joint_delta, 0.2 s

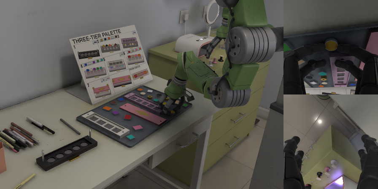R joints 10 -32 82 62 121 147 58, 436 -260 183, 0 0 -100, 60 80 0, 126, tips 18 -74 147, 18 74 147, -18 74 147, -18 -74 147. L joints -20 -35 39 90 23 -96 -35, 387 115 13, 25 3 -97, -9 100 0, 21, tips 18 19 131, 18 -18 131, -18 -17 130, -18 17 130. Torso joints 740. Base. Camera -503 1012 695, 69 -57 -44, -61 -79 6

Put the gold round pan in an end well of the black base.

L500491514511509479508497t500499499i500503498m500502499r500498499
